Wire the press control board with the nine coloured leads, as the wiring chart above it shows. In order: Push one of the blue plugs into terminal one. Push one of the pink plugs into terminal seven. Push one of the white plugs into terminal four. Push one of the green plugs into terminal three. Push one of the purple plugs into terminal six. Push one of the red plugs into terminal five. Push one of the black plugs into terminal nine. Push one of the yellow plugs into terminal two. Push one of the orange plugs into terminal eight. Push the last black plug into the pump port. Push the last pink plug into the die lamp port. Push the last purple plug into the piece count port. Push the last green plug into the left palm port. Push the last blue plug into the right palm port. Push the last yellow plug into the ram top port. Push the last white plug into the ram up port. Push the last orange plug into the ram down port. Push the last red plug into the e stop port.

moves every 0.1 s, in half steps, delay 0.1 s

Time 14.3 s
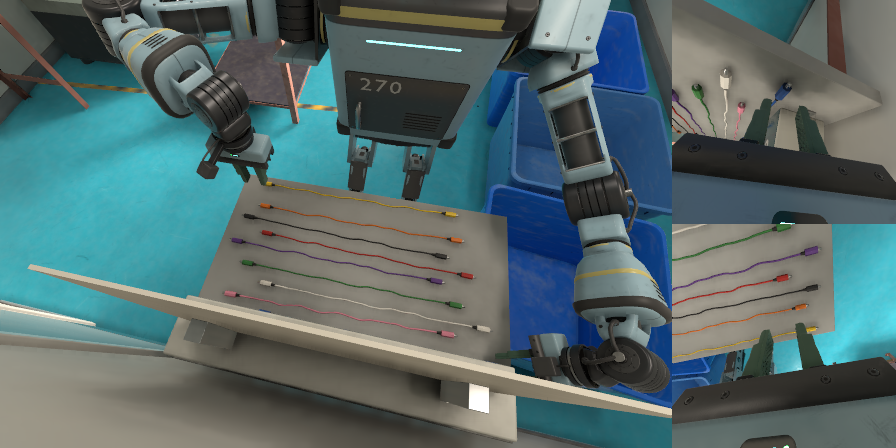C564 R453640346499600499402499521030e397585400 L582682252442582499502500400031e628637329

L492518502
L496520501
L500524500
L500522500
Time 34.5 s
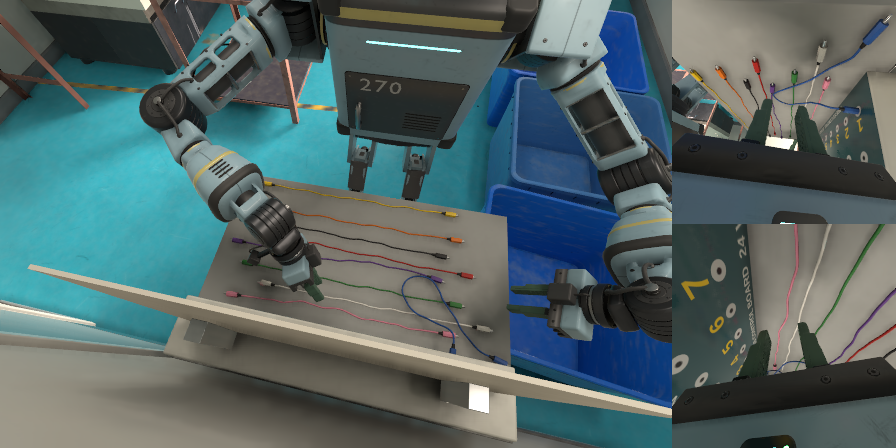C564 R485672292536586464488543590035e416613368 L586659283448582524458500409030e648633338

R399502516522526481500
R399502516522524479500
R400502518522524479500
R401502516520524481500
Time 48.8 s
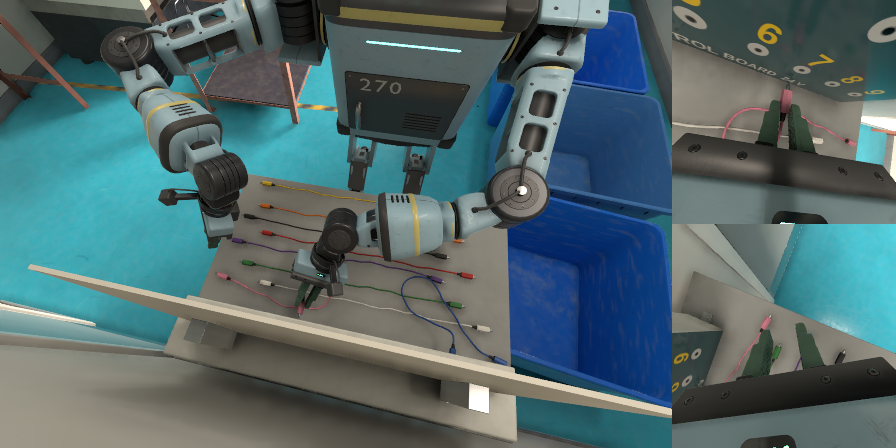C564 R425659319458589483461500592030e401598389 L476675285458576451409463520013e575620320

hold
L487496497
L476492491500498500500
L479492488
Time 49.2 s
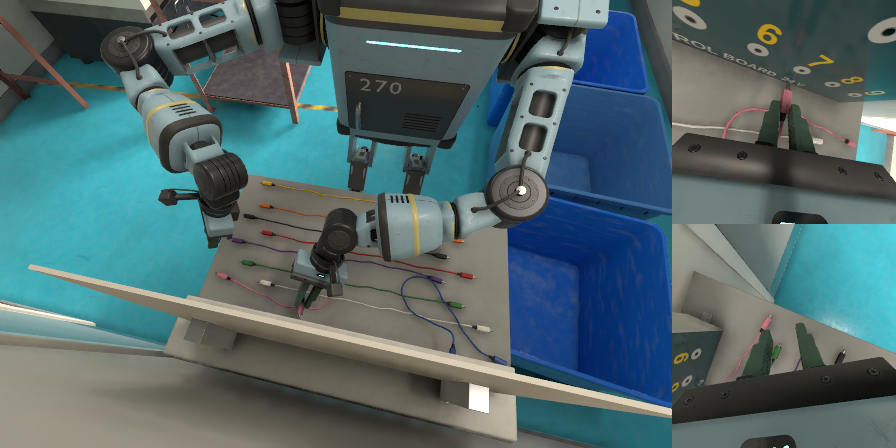C564 R425659319458589483462500592030e401598389 L475675285458576451409463520013e574619320

L491496486
L497498484
L497500484
L497500484
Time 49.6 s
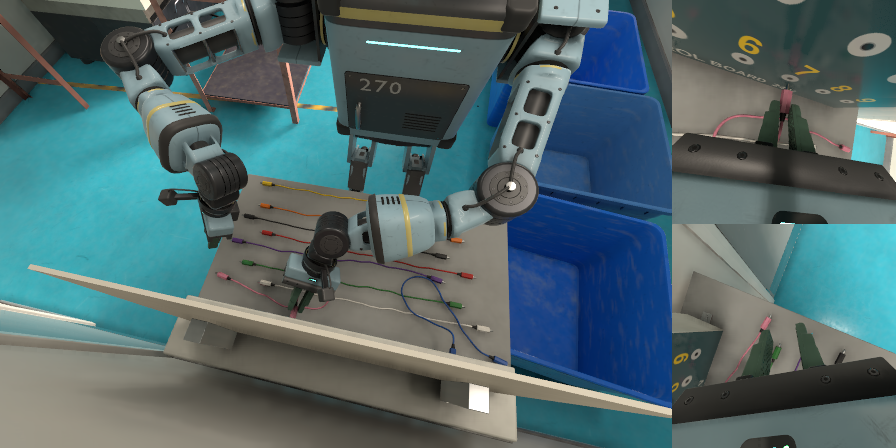C564 R425659319458589483462500592030e401598389 L472674282458576451409463519013e570619321

L495500485
L496500480
L495498477
L494498473
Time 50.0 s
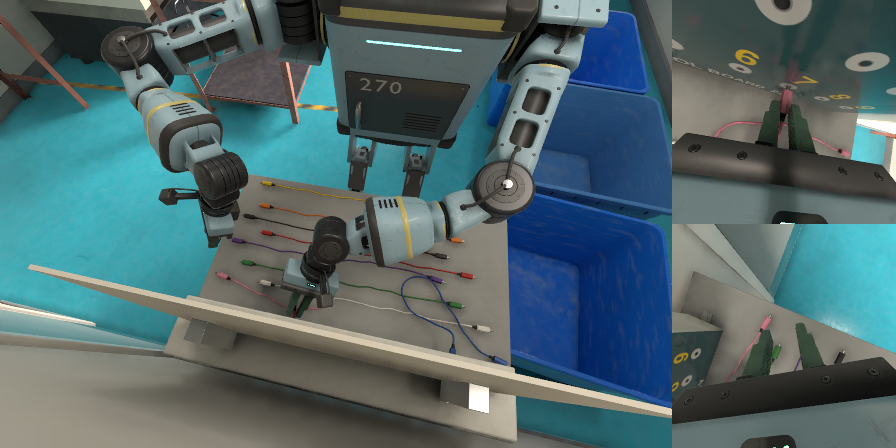C564 R425659319458589483462500592030e401598389 L472674279458577451409463519013e569618322

L495498468
L496498472
L497498476
L499498488
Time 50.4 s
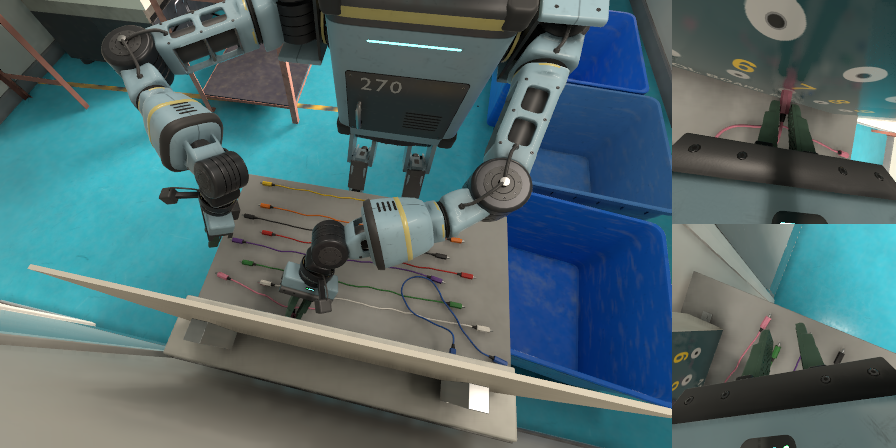C564 R425659320458589482461500592030e401598389 L471674278459578453409463519013e568618322

L502500500
L500500502
L500500502
hold
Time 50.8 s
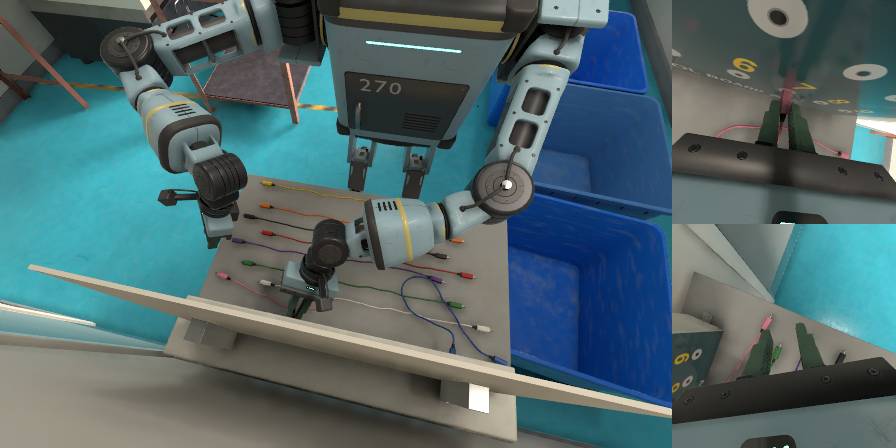C564 R425659319458589483462500592030e401598389 L471674278458576451409463519013e569618322

hold
L499500496
L498500490500500500517
L498500492
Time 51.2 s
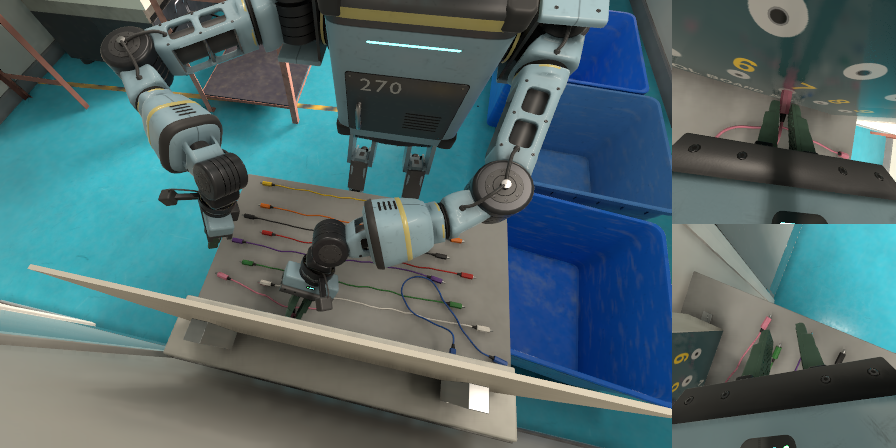C564 R425659319458589483461500592030e401598389 L471674278458576451409463519013e569618322

L502498500
L508490527
R502500500500502500500 L521478549e534500486
R515506493500508500500 L543468556e555498480
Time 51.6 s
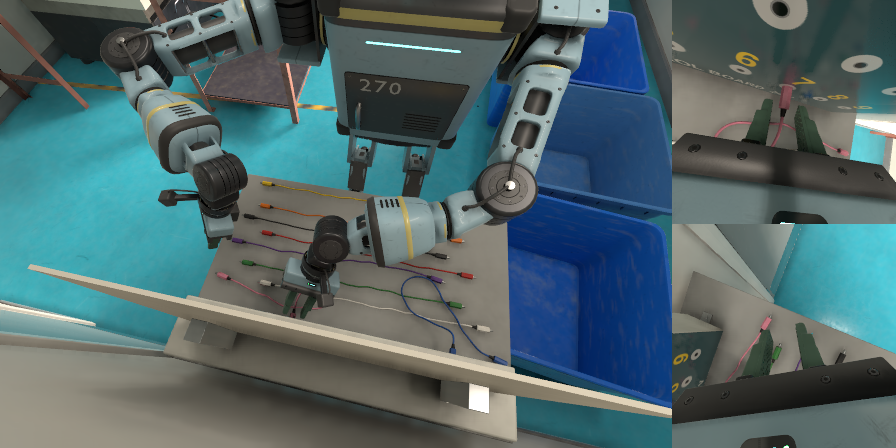C564 R425659319458589483462500592030e401598389 L472672281458576451409463519030e570618321

R527518484500516500500 L568468549
R540526475500526502500 L587476524
R547530469500532502500 L599484505
R550532468498534502500 L603488494
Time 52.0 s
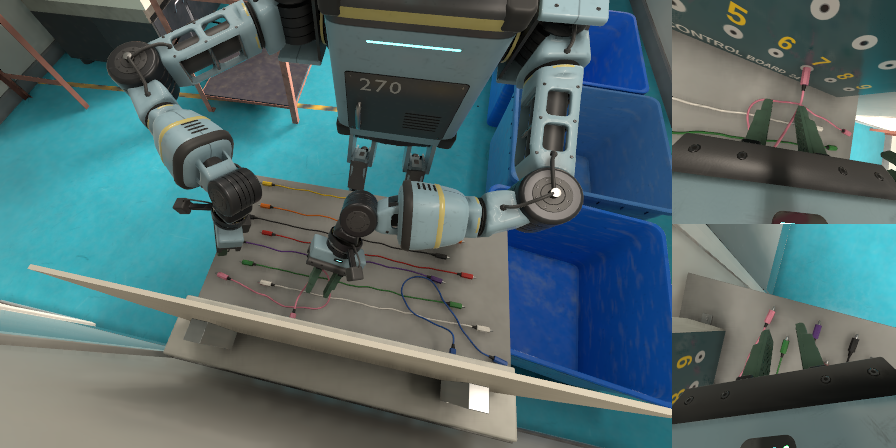C564 R431663315456589489476500597030e405600381 L488666289458576450409462519030e585617316

R549532471498534502500 L603488492
R549534471500534502500 L601488492
R549536471500534500500 L601488492
R547540473500532500500 L600488490
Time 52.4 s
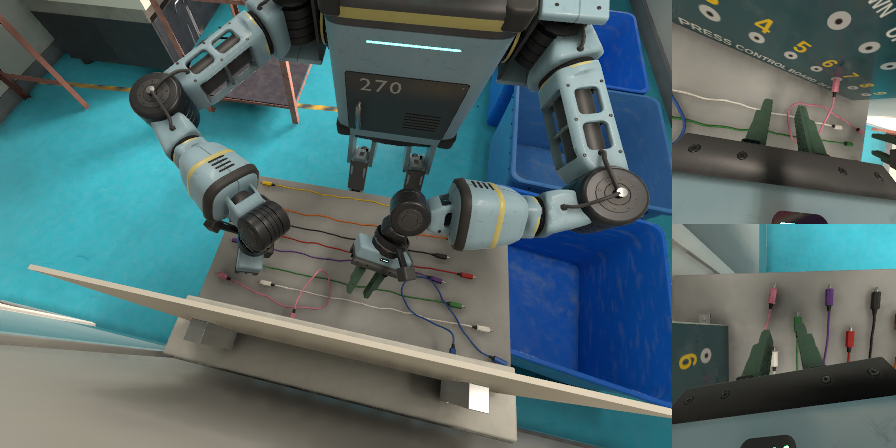C564 R442671309453588501502500600030e416606366 L510663288458576450409462520030e607614314

R543540474498530502500 L600488490
R536538478498522502500 L601488492
R527532484500512500500 L601488492
R514520491 L599488493
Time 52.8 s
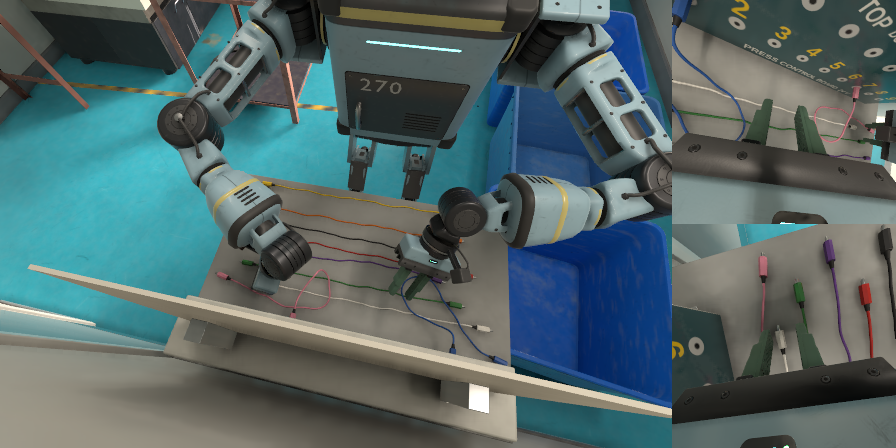C564 R451679304454588510522500598030e428612357 L532661286458576450409462520030e629611319

R505506497 L601488492
L600488490
L596490491
R498500500500502500500 L578494493
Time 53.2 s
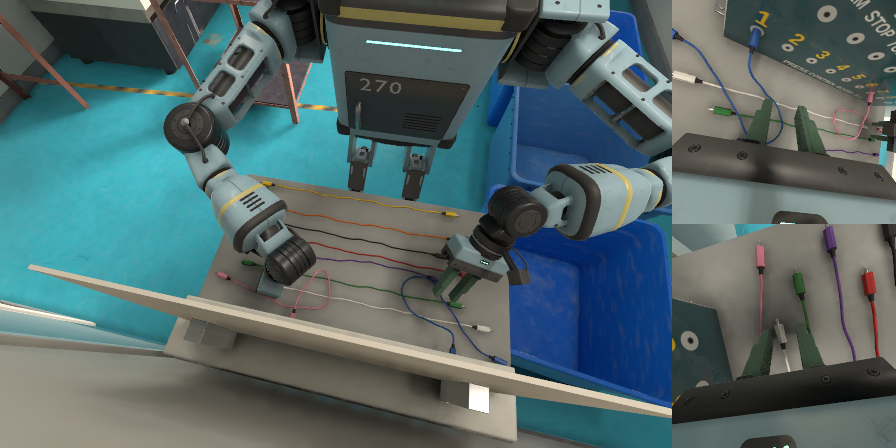C564 R453681303454588511522500597030e430613356 L554658285458576450409463520030e650607329

L556498496e540482534
R500500500500500500500 L528500498
hold
hold
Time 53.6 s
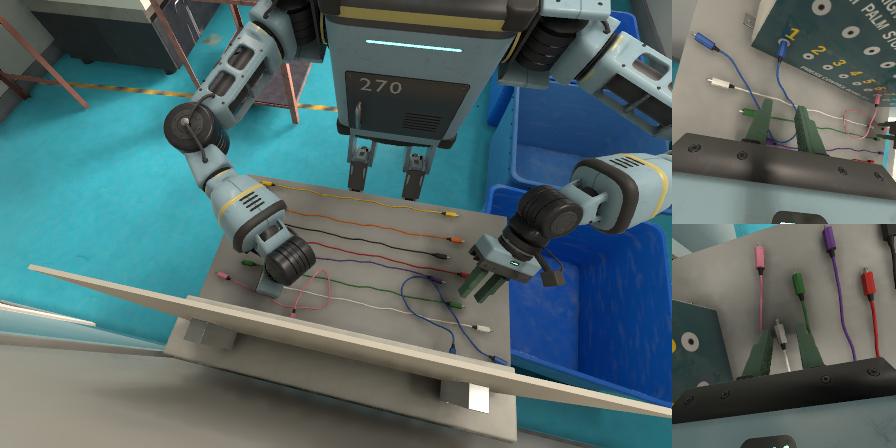C564 R452681303454588511523500597030e430613356 L564658284458576450409463520030e659603337

hold
R500510492500498500500
R499522484500496500500
R499534488500496500500
R501540494
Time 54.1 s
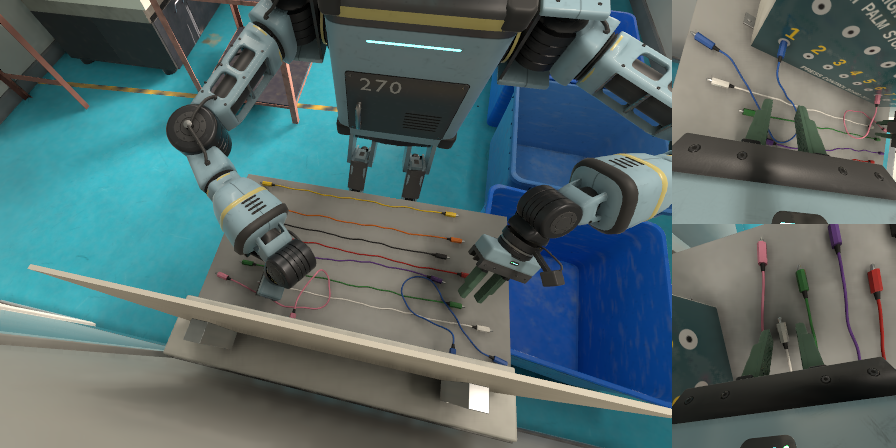C564 R452683301454588510522500598030e432614355 L564658284458576450409463519030e659603337

R500532498 L500500500
R500522500
R500510500
hold
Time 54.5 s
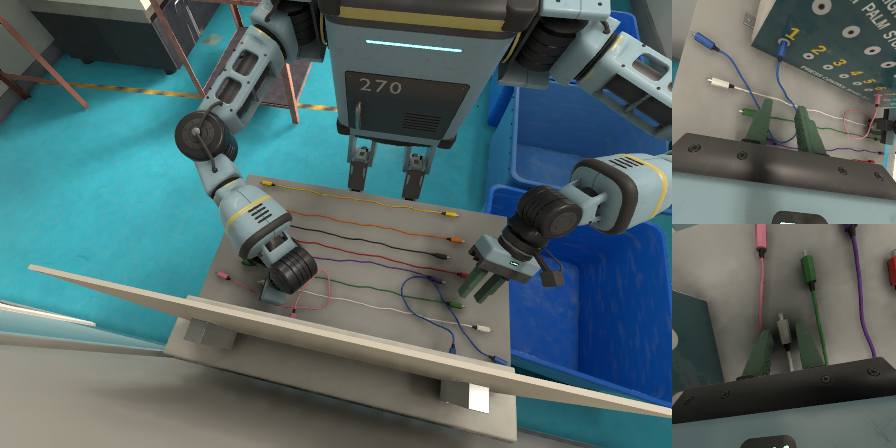C564 R452689300454588510521500598030e434617355 L564658284458576450409463520030e659603337

hold
hold
R500508500502500500470
hold
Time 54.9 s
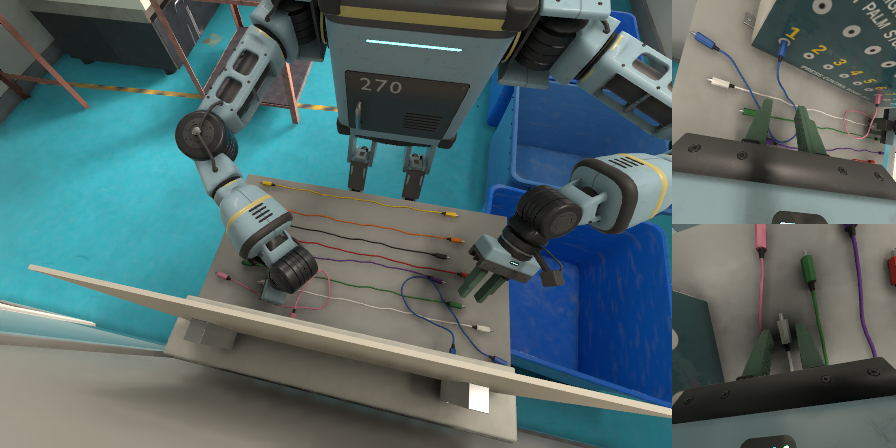C564 R452690300453588509521501598030e434617355 L564658284458576450409463519030e659603337

R500508502
hold
R501504506502498498500
R504484509502492498500
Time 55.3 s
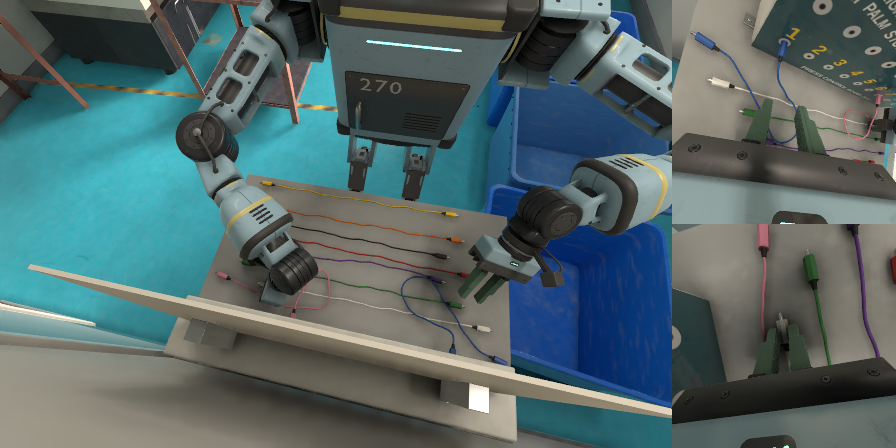C564 R452689300453588509521501598013e434617354 L564658284458576451409463519030e659604337

R508462508502484498500
R518444500500474500500
R534448495500466500500
R547462490500464500500
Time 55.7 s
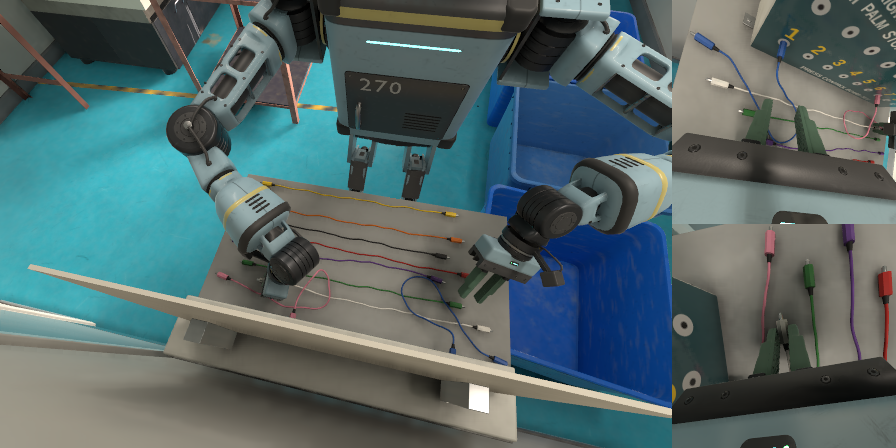C564 R454683301453588504509500600013e431614355 L564657284458576450409463520030e659603337

R556474486500464500500
R562484482500462500500
R563488480500462500500
R563490480500462500500
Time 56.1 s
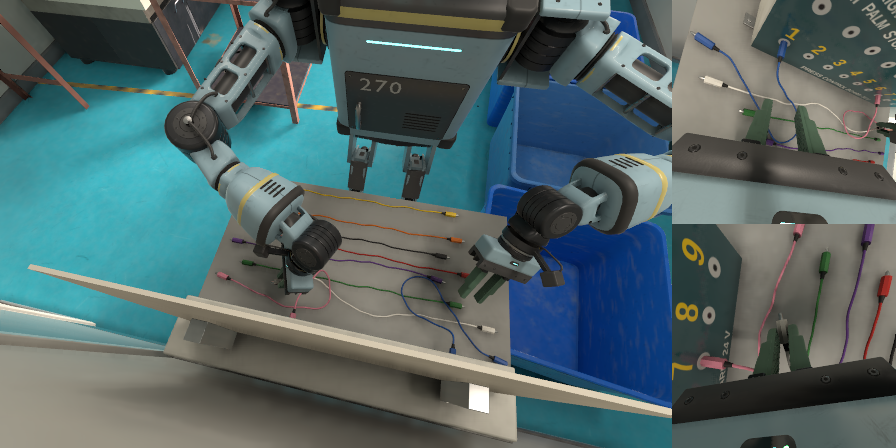C564 R466676298454588491481500598013e434610352 L564658284458576450409463519030e659603337

R565490480500462500500
R565490480500462500500
R565492480500462500500
R565492480500462498500
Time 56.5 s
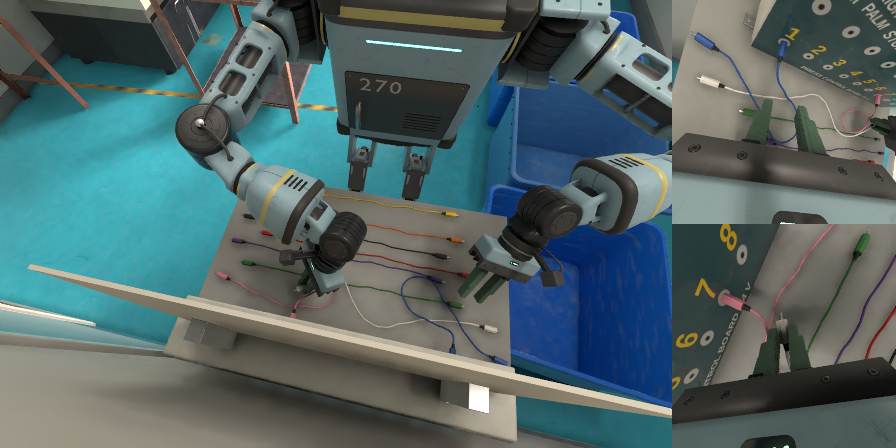C564 R480674294458588478454500589013e440608348 L564658284458576450409463519030e659603337

R565492480500462498500
R566490482500462500500
R566490482500462500500
R565490480500462500500
